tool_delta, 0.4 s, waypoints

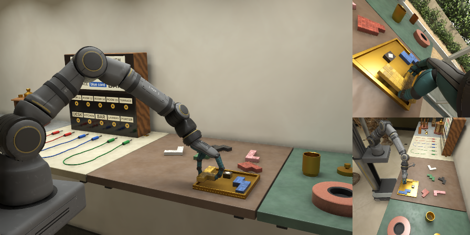R 97 400 982, 0 100 2, 88 0 -47, 46, tips 13 6 105, 21 65 105, 5 65 105. Base. Camera 1302, -1 21 98, 100 3 0

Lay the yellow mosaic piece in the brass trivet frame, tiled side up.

R500500509500500500485t501522497i499490498m499490497
